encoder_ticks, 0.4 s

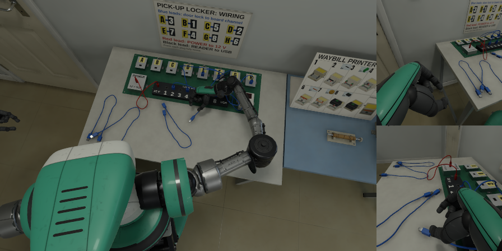R joints 103 83 -109 88 146 -71 -46, 426 -339 91, -40 45 -80, 70 71 5, 18, tips 15 24 125, 15 69 126, 6 44 74, -10 41 66, -21 39 59. L joints 75 98 -63 88 144 -74 -26, 424 431 215, -19 -58 -79, -92 38 -5, 9, tips 15 -29 124, 15 -64 126, 7 -43 74, -10 -40 66, -21 -39 59. Torso joints 207. Base. Camera 12 -231 1061, 31 -6 -95, -17 -98 0
3224,2993,810,3053,3713,1237,1525,18,15,24,125,15,69,126,6,44,74,-10,41,66,-21,39,59,2902,3165,1326,3054,3684,1202,1756,9,15,-29,124,15,-64,126,7,-43,74,-10,-40,66,-21,-39,59,207,0,0,2048

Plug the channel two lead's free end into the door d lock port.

3191,2996,798,3069,3708,1283,1537,18,15,24,125,15,70,126,6,44,74,-10,41,66,-21,39,58,2902,3165,1326,3054,3684,1202,1756,9,15,-29,124,16,-64,126,7,-43,74,-10,-40,66,-21,-39,59,207,0,0,2048
